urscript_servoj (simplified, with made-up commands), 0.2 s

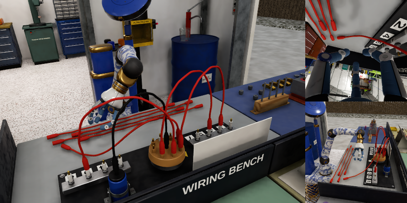R joints -38 16 -53 79 -27 82 3, 483 -182 135, 0 -65 -76, 97 -19 16, 37, tips 0 -27 146, 23 14 147, -23 13 146. Torso joints 267. Base. Camera 1258 -283 592, -82 36 -45, 42 91 -4
servoj([-0.6706, 0.2788, -0.9305, 1.3790, -0.4634, 1.4372, 0.0527])
rq_move(188)
set_thumb([0.000, -0.027, 0.146])
set_index([0.023, 0.014, 0.147])
set_middle([-0.023, 0.013, 0.146])
set_torso([0.267])
set_base([0.000, 0.000, 0.0000])

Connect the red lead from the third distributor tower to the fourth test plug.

servoj([-0.5214, 0.3587, -0.9438, 1.2882, -0.3422, 1.4918, 0.0395])
set_thumb([0.000, -0.027, 0.147])
set_index([0.023, 0.014, 0.146])
set_middle([-0.024, 0.013, 0.146])
set_base([0.000, 0.000, -0.0001])
